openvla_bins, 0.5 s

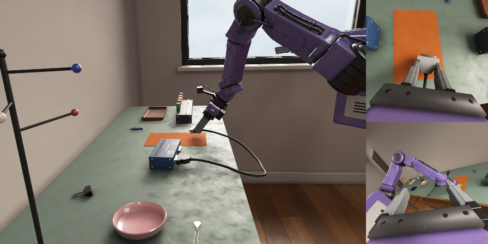R 420 -301 1096, -81 25 -52, -52 9 85, 94. L 66 22 1111, -53 74 40, 29 -28 91, 39. Camera 392, -2 -96 -29

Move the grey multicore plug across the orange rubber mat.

128 128 128 128 128 128 255 167 139 144 128 130 129 78
